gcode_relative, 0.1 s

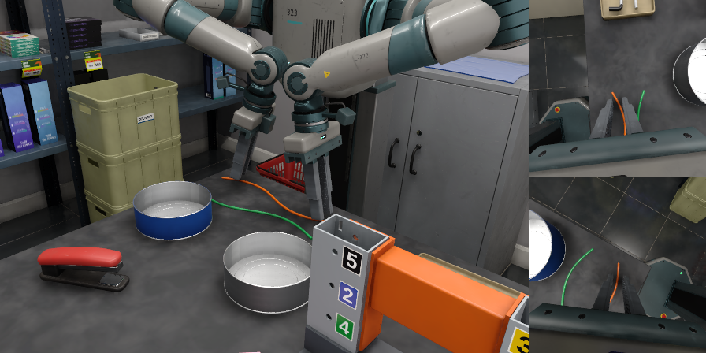R 450 37 26, 7 -25 -97, -96 -29 0, 22. L 480 284 26, 0 20 -98, 100 1 0, 22. Camera 1197 711 493, -70 -56 -43, -63 78 1

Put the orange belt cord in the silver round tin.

T1 G91 G1 X0.1 Y-0.4 Z-2.5
T2 G91 G1 X-0.5 Y0.3 Z-2.4
